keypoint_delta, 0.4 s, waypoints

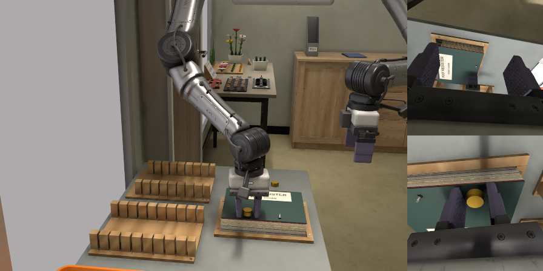R 111 528 968, 0 100 0, -100 0 2, 33. L 369 367 972, 0 100 0, -12 0 -99, 94. Camera 593, 0 32 95, 100 0 0

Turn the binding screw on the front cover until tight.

R500500500467500500533500499 L500500500
